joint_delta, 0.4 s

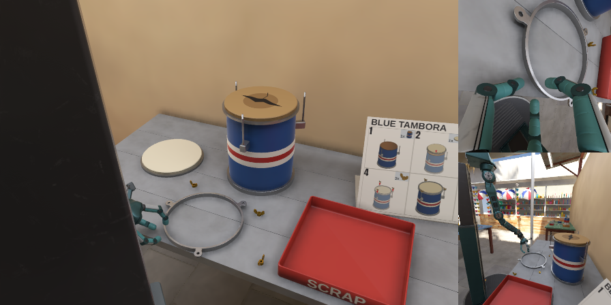R joints 9 3 48 -25 -16 147, 384 -155 33, 4 -64 -77, -84 -44 32, 42, tips 0 -29 153, 25 15 152, -26 15 153. Torso joints 827. Base. Camera -455 -109 831, 79 -27 -55, -35 -94 -4

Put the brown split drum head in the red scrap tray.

R528453677684372309501t500499500i501501500m500500500 B500500500
